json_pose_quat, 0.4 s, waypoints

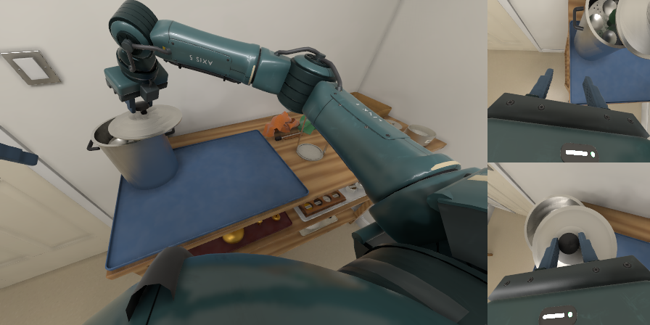R 600 74 278, 53 33 -78, 52 -86 -1, 37. L 453 286 276, 49 -10 -87, -20 -98 0, 58. Base. Camera 106 -30 476, 66 -26 -70, -37 -93 0
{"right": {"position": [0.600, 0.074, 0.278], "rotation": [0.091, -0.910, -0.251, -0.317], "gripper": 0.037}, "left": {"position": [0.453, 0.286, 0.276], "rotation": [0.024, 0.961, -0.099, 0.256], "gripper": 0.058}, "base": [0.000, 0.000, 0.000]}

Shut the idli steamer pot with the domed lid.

{"right": {"position": [0.608, 0.088, 0.278], "rotation": [0.091, -0.909, -0.252, -0.320], "gripper": 0.000}, "left": {"position": [0.453, 0.286, 0.275], "rotation": [0.025, 0.962, -0.099, 0.255]}}
